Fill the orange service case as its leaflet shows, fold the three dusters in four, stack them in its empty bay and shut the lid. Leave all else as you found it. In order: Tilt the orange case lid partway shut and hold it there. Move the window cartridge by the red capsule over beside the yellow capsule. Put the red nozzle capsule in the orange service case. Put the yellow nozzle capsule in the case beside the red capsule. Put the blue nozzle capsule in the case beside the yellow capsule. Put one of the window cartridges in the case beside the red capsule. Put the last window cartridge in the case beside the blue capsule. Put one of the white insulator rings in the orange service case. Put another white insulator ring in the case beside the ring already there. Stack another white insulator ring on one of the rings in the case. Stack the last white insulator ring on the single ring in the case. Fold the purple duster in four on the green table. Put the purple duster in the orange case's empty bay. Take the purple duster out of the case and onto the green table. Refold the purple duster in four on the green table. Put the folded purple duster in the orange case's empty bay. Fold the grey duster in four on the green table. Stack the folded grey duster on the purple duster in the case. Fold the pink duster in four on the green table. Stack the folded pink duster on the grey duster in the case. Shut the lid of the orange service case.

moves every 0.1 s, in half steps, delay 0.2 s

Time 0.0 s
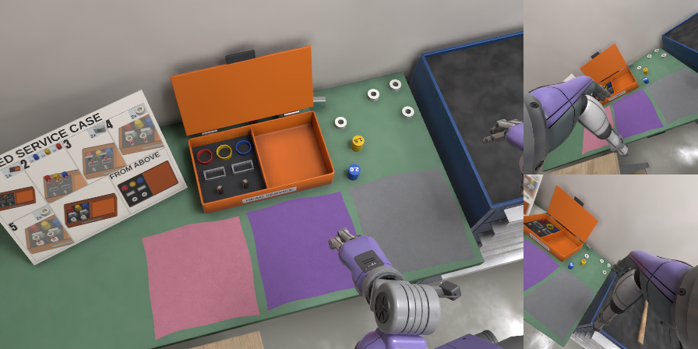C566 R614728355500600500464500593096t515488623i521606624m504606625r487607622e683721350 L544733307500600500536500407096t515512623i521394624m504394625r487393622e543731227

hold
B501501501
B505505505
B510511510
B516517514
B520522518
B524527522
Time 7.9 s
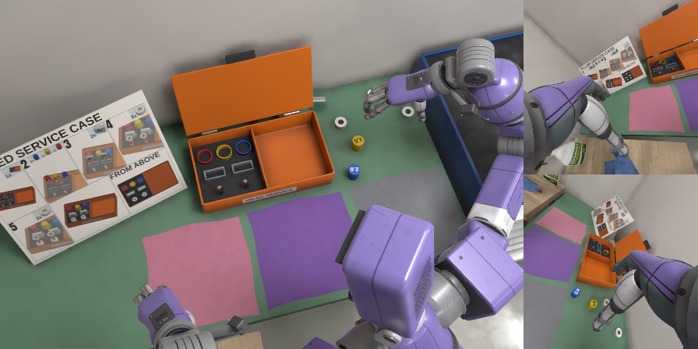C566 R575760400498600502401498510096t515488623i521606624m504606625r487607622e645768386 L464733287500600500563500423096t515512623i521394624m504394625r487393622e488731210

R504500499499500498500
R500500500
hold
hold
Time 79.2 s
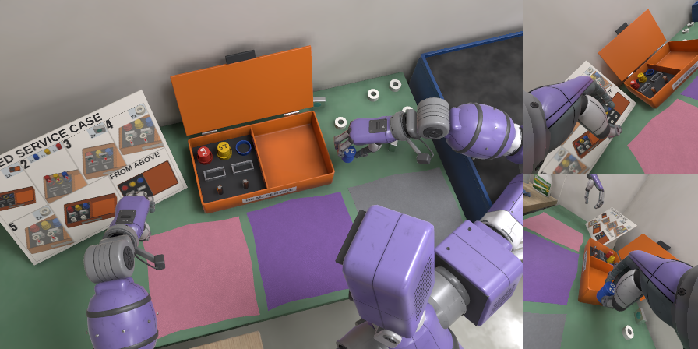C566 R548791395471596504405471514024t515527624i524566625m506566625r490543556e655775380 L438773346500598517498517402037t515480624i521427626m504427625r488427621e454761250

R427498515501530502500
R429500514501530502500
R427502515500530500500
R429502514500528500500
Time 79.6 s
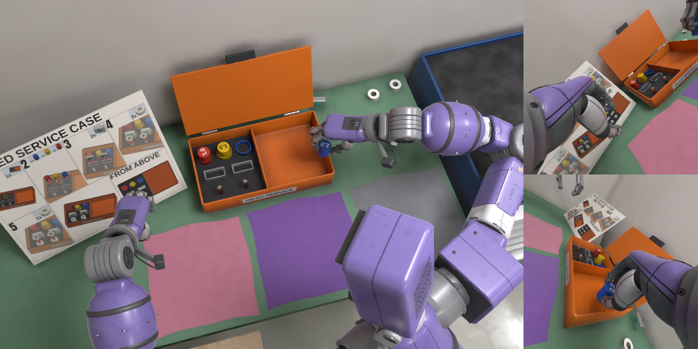C566 R533791399473596510411471534024t515527624i524566625m506566625r490543556e640775390 L438773346500598517498517402037t515480624i521427626m504427625r488427621e454761250

R427502515503530500500
R427504515503532500500
R432504514502532499500
R433506513502532499500
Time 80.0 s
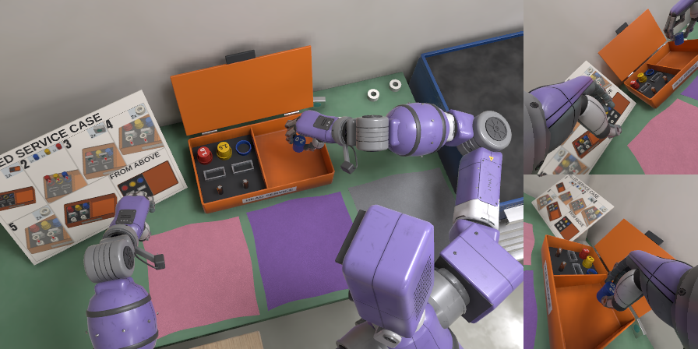C566 R519791402475596516420471552024t515527624i524566625m506566625r490543556e621776396 L438773346500598517498517402037t515480624i521427626m504427625r488427621e454761250

R439506514500530500500e413492505
R443506513500530500500e422490501
R446506514502532499500e419492496
R445504512503532500500e414492490
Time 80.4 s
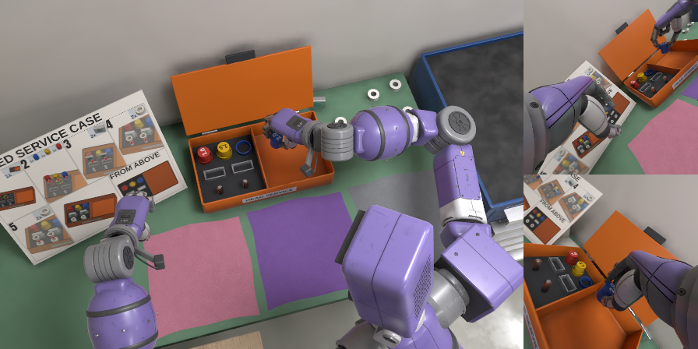C566 R506792405480596520434472569024t515527624i524566625m506566625r490543556e602774398 L438773346500598517498517402037t515480624i521427626m504427625r488427621e454761250

R446506511503530500500e425492487
R446508511500532500500
R449518511500530500500
R450528513500528500500
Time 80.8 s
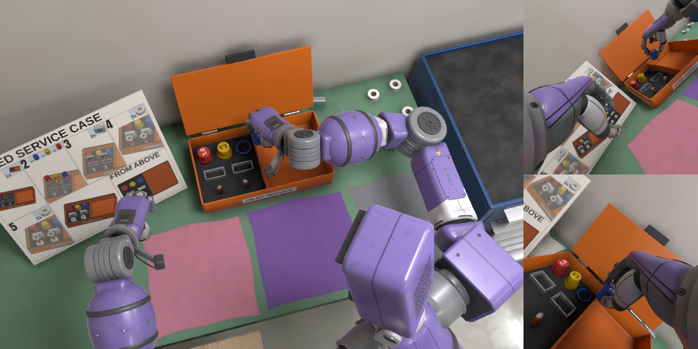C566 R494793408485596525451471583024t515527624i524566625m506566625r490543556e585773395 L438773346500598517498517402037t515480624i521427626m504427625r488427621e454761250

R464546511502520499500
R479560505503510500500
R494556502
R498528501
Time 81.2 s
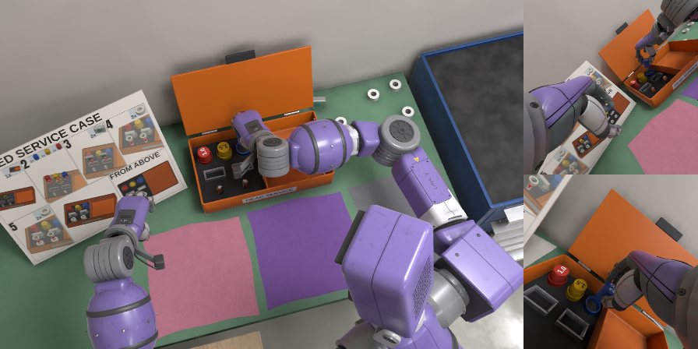C566 R487802410489596527464471589024t515527624i524566625m506566625r490543556e574776392 L438773346500598517498517402037t515480624i521427626m504427625r488427621e454761250

hold
hold
hold
R502502499
R499506498
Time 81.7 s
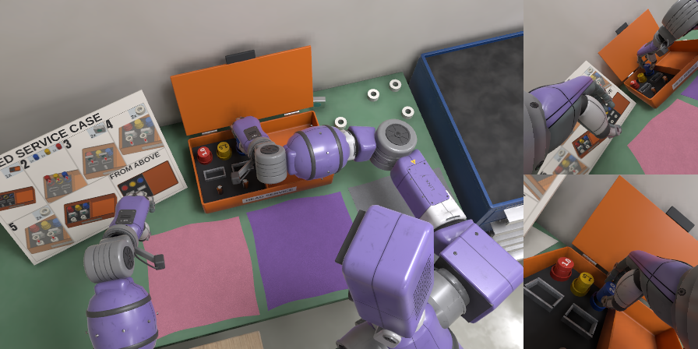C566 R486805411489596527464470589024t515527624i524566625m506566625r490543556e574778392 L438773346500598517498517402037t515480624i521427626m504427625r488427621e454761250

R499510498
R500510500e500500500
R500510500e500498500
R500508500
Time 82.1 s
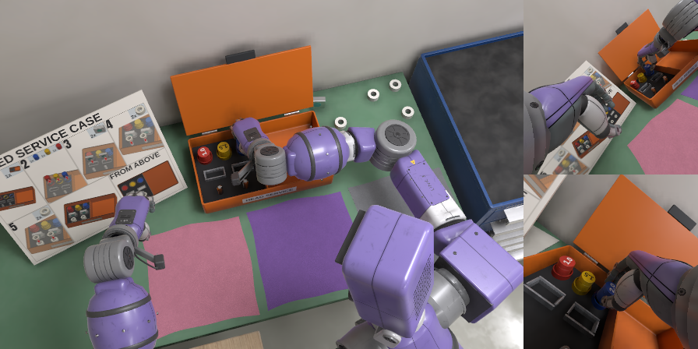C566 R486807410489596527464470589024t515527624i524566625m506566625r490543556e574779392 L438773346500598517498517402037t515480624i521427626m504427625r488427621e454761250

R500508500
R500508500
R500506500
R500504500
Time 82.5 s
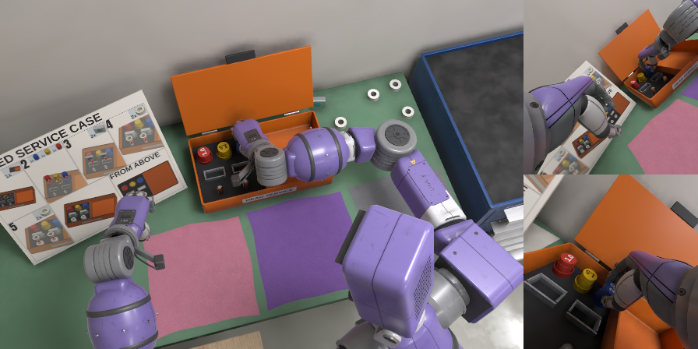C566 R486809410489596527464470589024t515527624i524566625m506566625r490543556e574780392 L438773346500598517498517402037t515480624i521427626m504427625r488427621e454761250

hold
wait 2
R500500497t501507498i500497499m500497499
Rt499500500i500499500m500499500
Rt500499500i500501500m500501500
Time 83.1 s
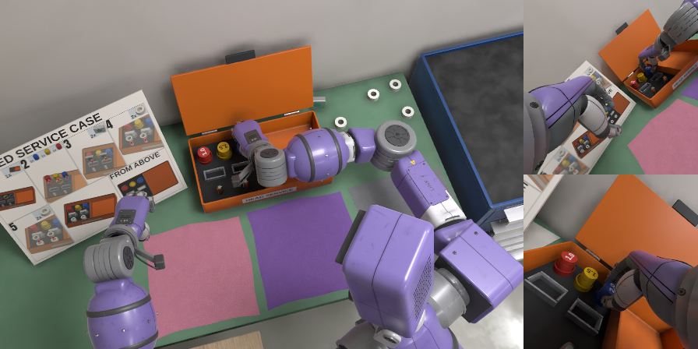C566 R486809410489596527464470589024t515527624i524566625m506566625r490543556e574780392 L438773346500598517498517402037t515480624i521427626m504427625r488427621e454761250

Rt500499500i500502500m500502500
Rt500499500i500503500m500503500
Rt500498500
Rt500499500
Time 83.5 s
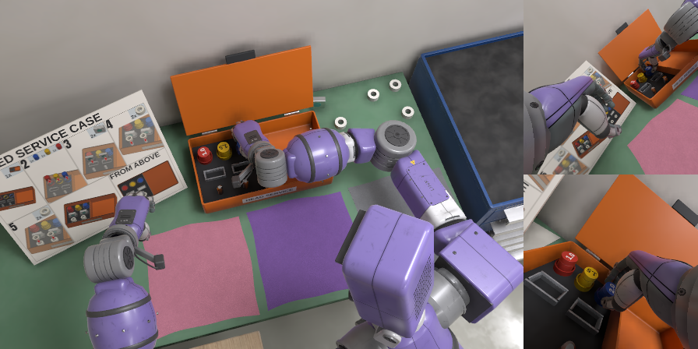C566 R486810410489596527464470589028t515525624i524567625m506568625r490543556e574780392 L438773346500598517498517402037t515480624i521427626m504427625r488427621e454761250

hold
hold
R500490500
R502480499
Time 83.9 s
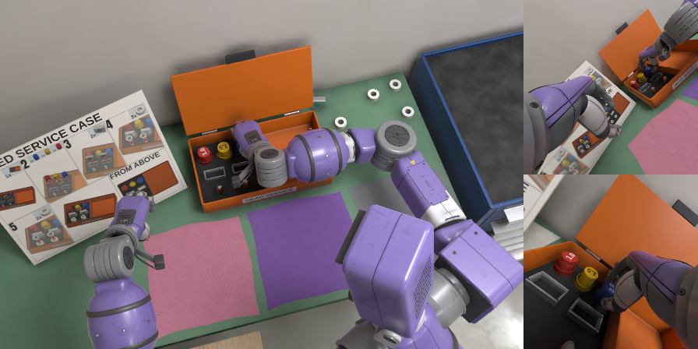C566 R486809410489596527464470589031t515524624i524569625m507570625r490543556e574780392 L438773346500598517498517402037t515480624i521427626m504427625r488427621e454761250

R502472499
R502472499i500501500r500499503
R502480499r500499505
Rr500499505
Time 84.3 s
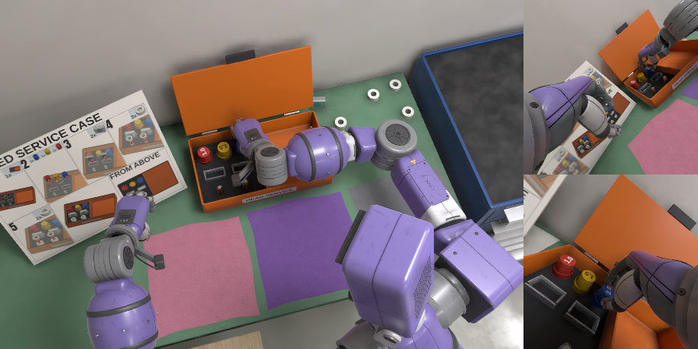C566 R487805410489596527464470589031t515524624i524569625m507570625r490543556e574778392 L438773346500598517498517402037t515480624i521427626m504427625r488427621e454761250

Rr500499506
Rr500499505
R502496499t500502500i500499500m500499500r500499504
R509470496t500501500
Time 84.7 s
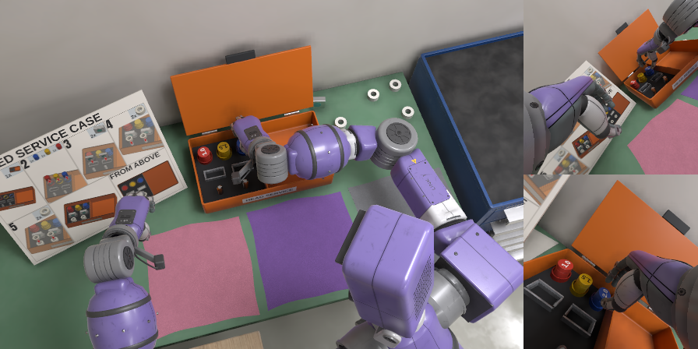C566 R487803410489596527464470589032t515523624i524570625m507570625r490541563e574777392 L438773346500598517498517402037t515480624i521427626m504427625r488427621e454761250

R523444494e511468505
R543444499498502501500e534472513
R559462507498504504500e549482517
R569480515496506505500
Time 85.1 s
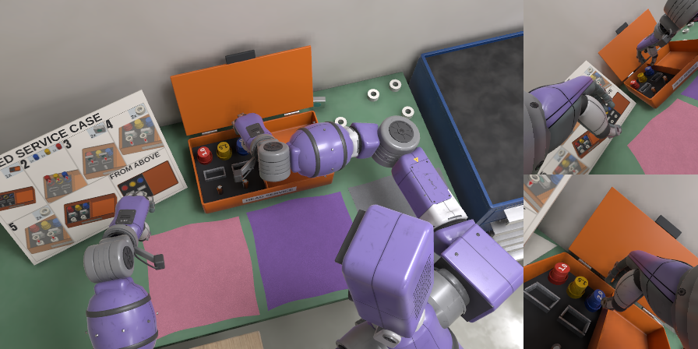C566 R490796409489595527464470589030t515525624i524569625m506569625r490540566e577773393 L438773346500598517498517402037t515480624i521427626m504427625r488427621e454761250

R574490518496508505500
R578500521496508505500
R577500522496508505500
R577502522496508505500
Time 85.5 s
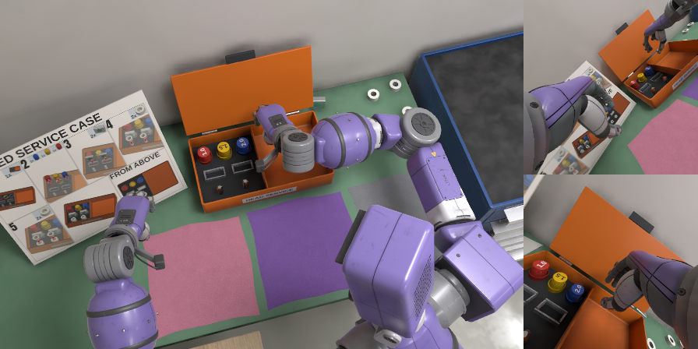C566 R505792412486596526470471591030t515525624i524569625m506569625r490540566e592773397 L438773346500598517498517402037t515480624i521427626m504427625r488427621e454761250

R577502522495508506500e579502505
R575502520495508506500
R577502522496508505500
R575504526496508505500
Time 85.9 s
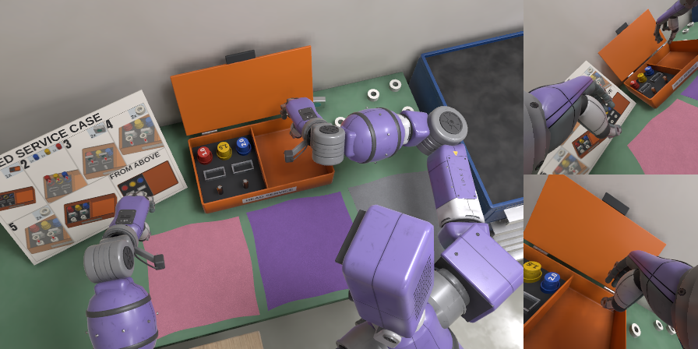C566 R521792416483596524476472593030t515525624i524569625m506569625r490540566e608775398 L438773346500598517498518402037t515480624i521427626m504427625r488427621e454761250

R571506531497508507500
R563510541496510508500
R553514551496512508500
R532518563499514508500
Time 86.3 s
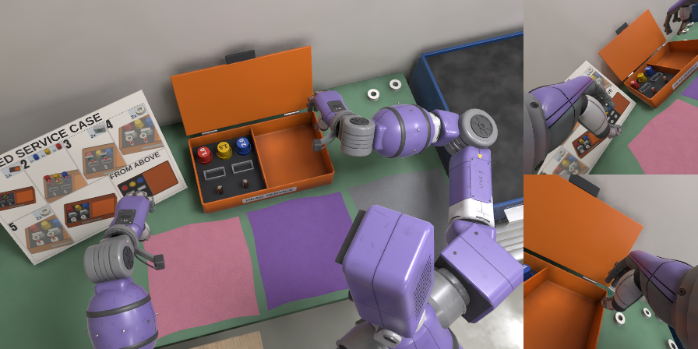C566 R538794423479595523484473595030t515525624i524569625m506569625r490540566e624777396 L438773346500598517498518402037t515480624i521427626m504427625r488427621e454761250

R511522571499514508500e508506497
R496528571499514508500e494506502
R490530569500514507500
R482542554502510506500
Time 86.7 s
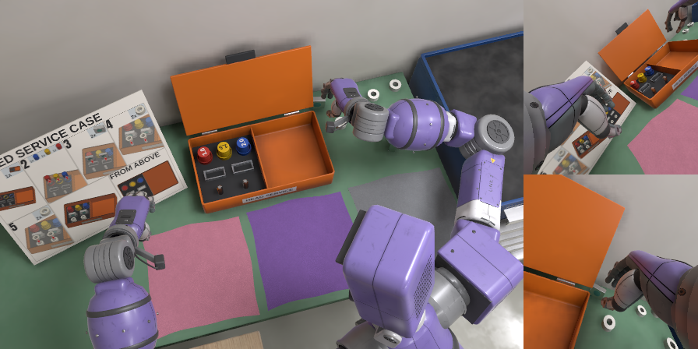C566 R541798437476594523496475597030t515525624i524569625m506569625r490540566e628779395 L438773346500598517498517402037t515480624i521427626m504427625r488427621e454761250

R474550536
R481538518501502502500
hold
hold
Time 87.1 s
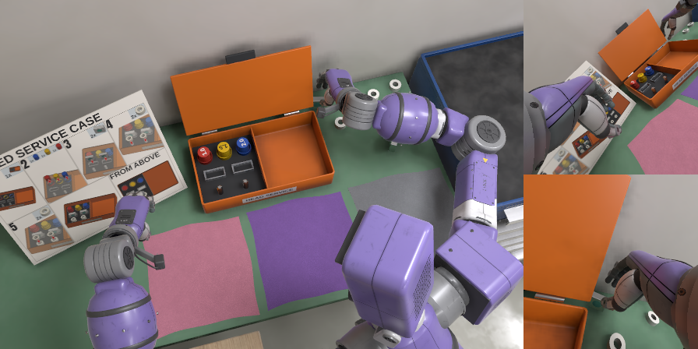C566 R538806445474593525501475597030t515525624i524569625m506569625r490540566e623783396 L438773346500598517498517402037t515480624i521427626m504427625r488427621e454761250

hold
hold
R497512500
R497522500
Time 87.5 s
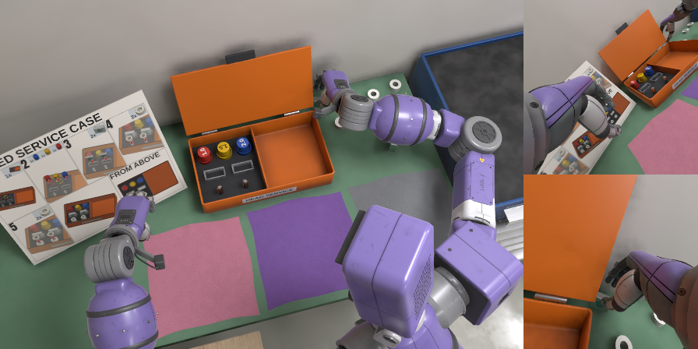C566 R538807446474593525501474597030t515525624i524569625m506569625r490540566e623783396 L438773346500598517498517402037t515480624i521427626m504427625r488427621e454761250

R497528500
R498528501
R498528501
R497526500
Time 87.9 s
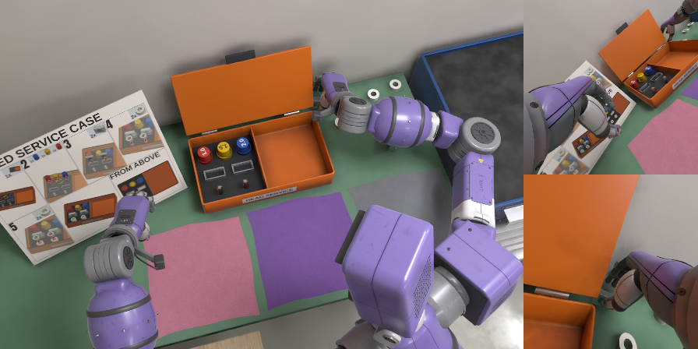C566 R537812446474593525501474597030t515525624i524569625m506569625r490540566e623785395 L438773346500598517498517402037t515480624i521427626m504427625r488427621e454761250

R497516500
hold
hold
hold
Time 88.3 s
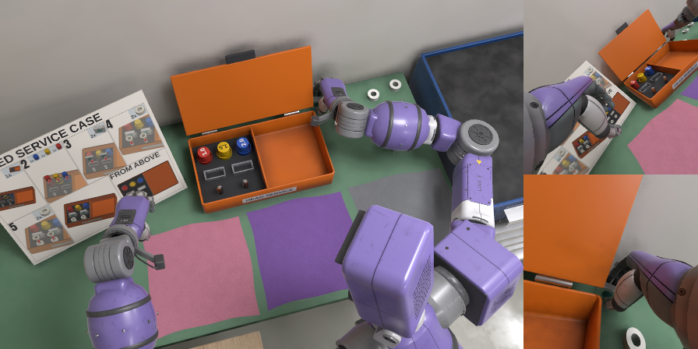C566 R537816446474593525501474597030t515525624i524569625m506569625r490540566e623787395 L438773346500598517498517402037t515480624i521427626m504427625r488427621e454761250

Rt500505500i500495500m500495500
hold
Rt500505500i500495500m500495500
Rt500504500i500495500m500495500
Rt500504500i500495500m500495500
Rt500504500i500494500m500495500
